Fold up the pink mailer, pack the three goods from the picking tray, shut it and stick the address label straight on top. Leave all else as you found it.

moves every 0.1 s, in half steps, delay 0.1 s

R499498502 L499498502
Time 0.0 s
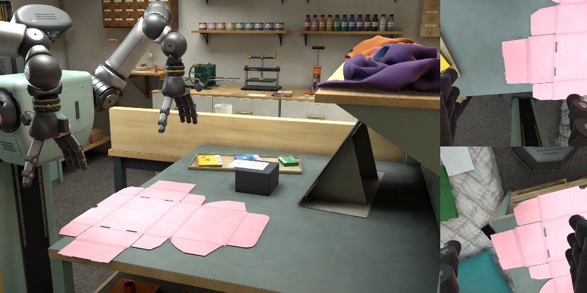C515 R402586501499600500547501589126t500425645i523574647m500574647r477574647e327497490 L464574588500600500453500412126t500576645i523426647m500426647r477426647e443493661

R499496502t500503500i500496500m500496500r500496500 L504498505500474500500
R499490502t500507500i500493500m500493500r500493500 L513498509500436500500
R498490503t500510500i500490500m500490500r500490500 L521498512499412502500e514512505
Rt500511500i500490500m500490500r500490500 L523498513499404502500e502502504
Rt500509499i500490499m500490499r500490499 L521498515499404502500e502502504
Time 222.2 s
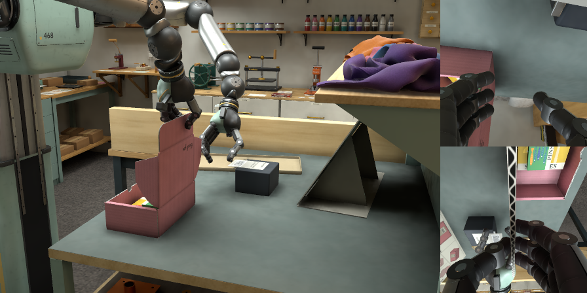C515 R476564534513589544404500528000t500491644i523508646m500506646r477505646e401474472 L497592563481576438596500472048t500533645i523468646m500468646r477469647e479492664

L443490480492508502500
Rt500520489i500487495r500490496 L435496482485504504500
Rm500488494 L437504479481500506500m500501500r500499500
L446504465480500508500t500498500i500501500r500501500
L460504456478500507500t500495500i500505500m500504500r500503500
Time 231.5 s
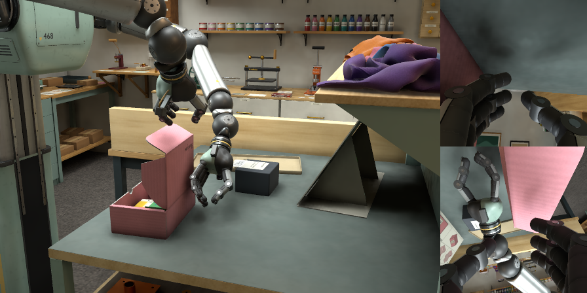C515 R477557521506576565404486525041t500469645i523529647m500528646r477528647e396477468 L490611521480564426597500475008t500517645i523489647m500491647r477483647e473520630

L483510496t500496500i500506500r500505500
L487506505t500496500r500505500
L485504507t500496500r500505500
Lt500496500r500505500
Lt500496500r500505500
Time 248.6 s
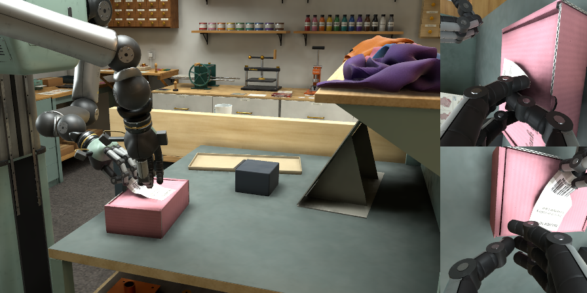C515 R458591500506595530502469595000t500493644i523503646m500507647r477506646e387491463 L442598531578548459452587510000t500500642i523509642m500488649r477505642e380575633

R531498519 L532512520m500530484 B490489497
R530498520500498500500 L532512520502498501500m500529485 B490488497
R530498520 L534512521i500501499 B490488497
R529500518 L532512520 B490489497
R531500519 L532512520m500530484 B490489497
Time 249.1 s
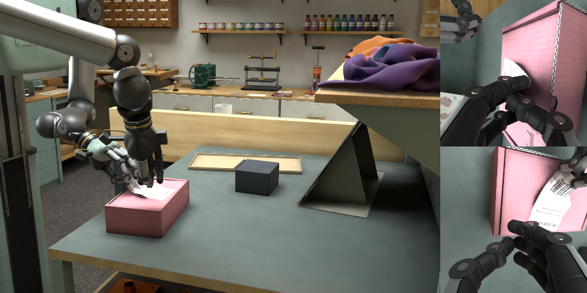C515 R457591500506595531502469595000t500493644i523503646m500507647r477506646e386492465 L442598531578548459452587510000t500500642i523509641m500489649r477505642e377575633

R531498519 L530512520m500529485 B491489498
R528498516500498500500 L528512516503498502500 B492490498
R524498514 L524512514m500530485 B492491498
R519500511 L520512514e519502511 B493493498
R515498510 L516512511i500499500m500529485r500501499 B495494499
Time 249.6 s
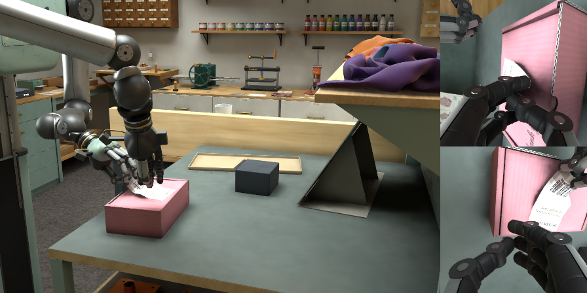C515 R457591500506595531502469595000t500493644i523503646m500507647r477506646e385492467 L442598531578548460452587511000t500500642i523509641m500489649r477505642e375576633

R510498510 L513512509501500503500 B497496499
R508498506 L510512507i500499501m500530484 B498497499
R503500502 Lt500496499
Lm500529485
Lr500500501
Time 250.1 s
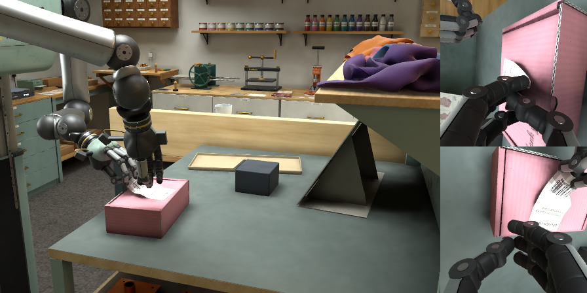C515 R457591500506595531503469595000t500493644i523503646m500507647r477506646e385492468 L442598531578548459452587510000t500500642i523508642m500489649r477506641e375576633

Lt500495498r500501500
Lt500496498r500500501
hold
hold
L511484498500486493500
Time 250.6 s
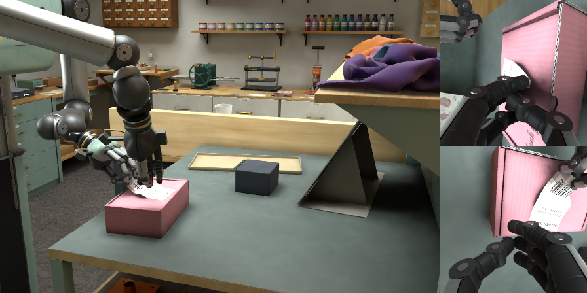C515 R457591500506595531503469595000t500493644i523503646m500507647r477506646e385492468 L442598531578548459452587510000t500500642i523508642m500489649r477506642e375576633

L519470496499474487500e471494436
L516478494500478490500t500492497i500501500m500529484r500500499e465492442
L502498501501486496500e469494464
L493512507499492502500
L488520506500496507500
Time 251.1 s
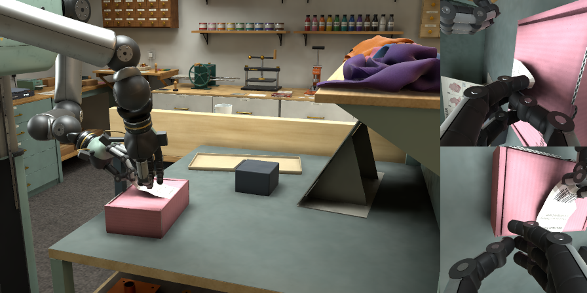C515 R457591500506595531503469595000t500493644i523503646m500507647r477506646e384492467 L445595530586543472456590503000t500502643i523508642m500491648r477506642e367575622

L488522506500500510500
L489520505502500508500
L494518505501500506500i500501499m500528485
L498516503t500494497i500502498m500528485
hold
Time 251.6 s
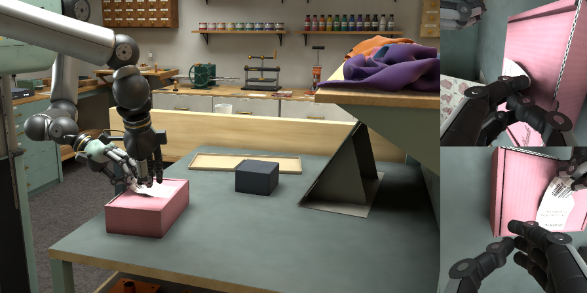C515 R457591500506595531503469595000t500493644i523503646m500507647r477506646e385492468 L442598531584547472451587502000t500500643i523508642m500489649r477506641e366574622

hold
R509508540485520507500
R516516579471540514500
R521518600465548519500 Lt500495498i500500501
R522518595466546518500
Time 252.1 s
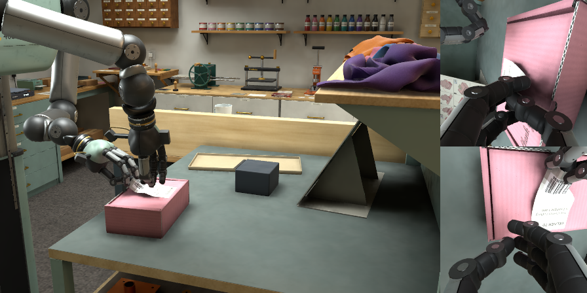C515 R459593510504598517522482596000t500493644i523502646m500507647r477506646e394494479 L442598531584547472451587502000t500500642i523510641m500488649r477506641e366575622

R516520583478532511500
R507522561489514505500
R502532533496504502500 L503512499i500500499m500531484
R499544509 L506514499
R500542500 L507514500
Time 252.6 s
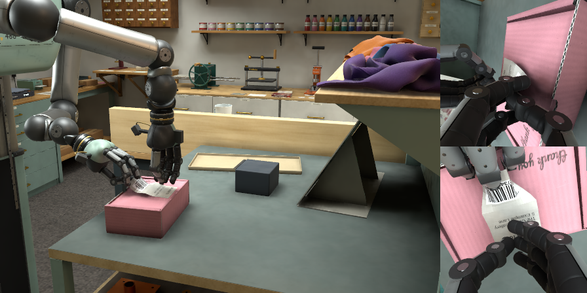C515 R463599526498600502541499591000t500493644i523502646m500507647r477506646e403498495 L442598531583547472451587502000t500500642i523509641m500488649r477506641e366575622

R502532501 L507514500t500487491i500500501m500522492
R500520500
L506514502
Rr500501500 Lt500491495m500526490
Rt500510495i500499501m500493497r500497498 Lt500494496m500527488
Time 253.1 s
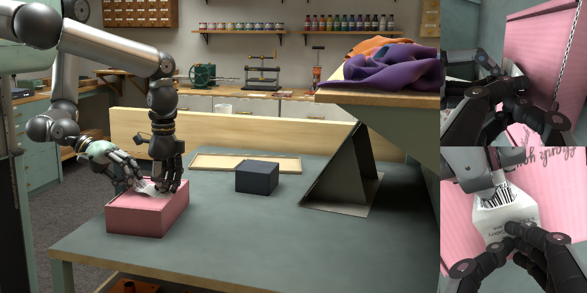C515 R463605526498600503541498591000t500493644i523499643m500506647r477505646e403502498 L443599531583548472451587502000t500495639i523509642m500485651r477506641e366575622

Rt500518490i500495498m500489495r500493496 Lt500495497m500528488
Rt500522487i500493497m500486494r500491495
Rt500521488r500493497 Lt500496498m500520492
Rt500519489 L500508500t500499499m500508498
Ri500499500r500499500 L503510499t500500499m500499500
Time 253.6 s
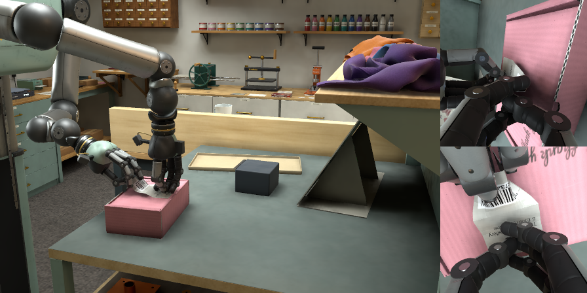C515 R463605526499600502541498591000t500497643i523493641m500508646r477497641e403502497 L443599531583548472451587502000t500495639i523509642m500485651r477506641e366575622

L503508499t500501500i500499500r500499500
L502502501t500503501i500498500m500500499r500498500
Rt500518490 L502498501t500504502m500501499
Rt500515491i500501500m500486495r500501501 L500496500t500506502i500496500m500499499r500496500
Rt500509495i500504502m500490497r500504502 L500494500t500514505i500488502m500499498r500490502
